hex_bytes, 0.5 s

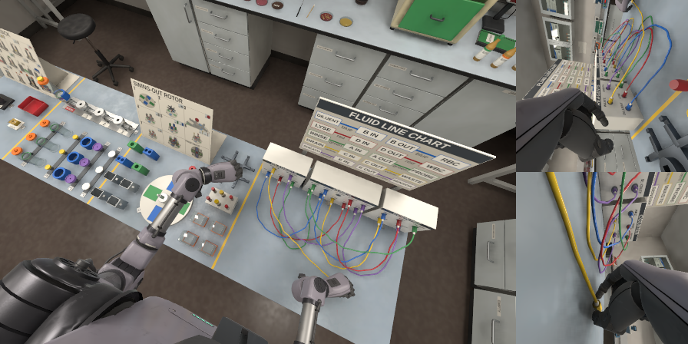R 354 912 -163, 59 62 -51, 75 -20 63, 9, tips 13 30 124, 22 64 125, 5 44 74, -11 40 66, -27 37 59. L -93 760 311, 31 69 66, -95 22 23, 11, tips 15 -28 125, 22 -65 125, 5 -44 74, -11 -40 66, -27 -38 59. Base. Camera 926, 0 93 36, 100 0 0

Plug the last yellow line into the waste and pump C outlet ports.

800800800800800800FEA7FD8568067F17AC7FF800800800800800800800800800800800800800800800E30800800800800800800800800800800800800800800800800800800
